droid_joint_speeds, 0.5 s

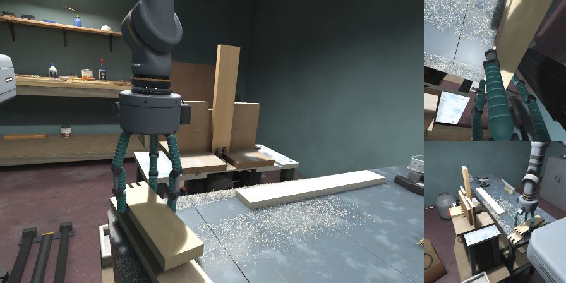R joints 60 -87 44 135 0 2 47, 375 -15 24, 0 0 -100, -34 -94 0, 84. Torso joints 840. Camera 284 -440 265, 43 86 -27, 90 -42 8

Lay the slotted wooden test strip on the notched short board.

[0.02, -0.02, 0.12, -0.04, 0.02, -0.09, 0.02, 0.60, 0.000]
